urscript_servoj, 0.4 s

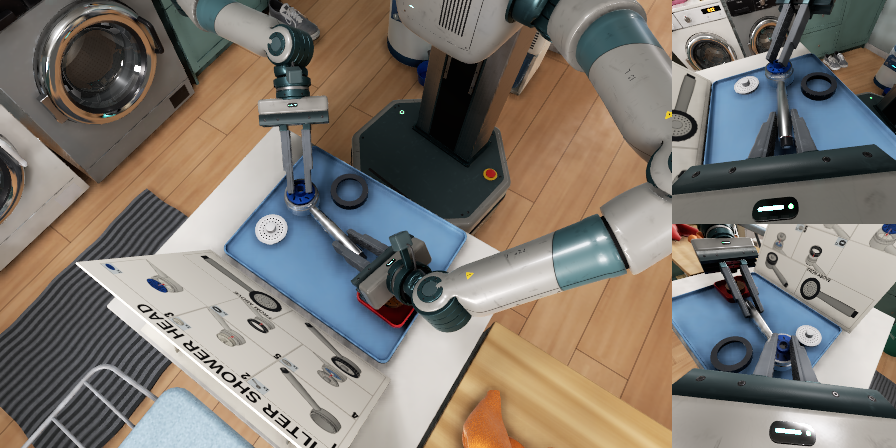R joints 77 32 -82 128 -142 62 57, 597 54 61, 57 60 -56, 73 -68 0, 22. L joints -66 133 40 93 -4 49 -104, 609 190 26, -6 -82 -58, -100 7 0, 26. Torso joints 532. Base. Camera 836 433 806, -28 -33 -90, -70 71 -4
servoj([1.3489, 0.5564, -1.4287, 2.2344, -2.4838, 1.0754, 0.9910]) # right
rq_move(210) # right
servoj([-1.1588, 2.3216, 0.7002, 1.6256, -0.0776, 0.8594, -1.8191]) # left
rq_move(203) # left
set_torso([0.532])
set_base([0.000, 0.000, 0.0000])

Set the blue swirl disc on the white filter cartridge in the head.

servoj([1.4087, 0.5155, -1.4507, 2.1740, -2.3356, 1.1184, 0.9453]) # right
rq_move(255) # right
servoj([-1.1576, 2.3217, 0.6995, 1.6257, -0.0779, 0.8593, -1.8178]) # left
rq_move(255) # left
set_base([0.000, 0.000, -0.0001])
